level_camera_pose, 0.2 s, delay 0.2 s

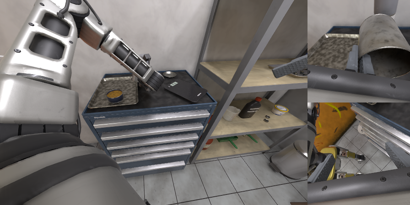R 233 71 149, -71 66 24, 46 18 87, 110. L -83 240 530, -41 28 87, 89 35 31, 6. Camera 353, 0 63 77, 100 0 0
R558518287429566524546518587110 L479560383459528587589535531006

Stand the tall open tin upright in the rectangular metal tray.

L473558381459543580590531529000
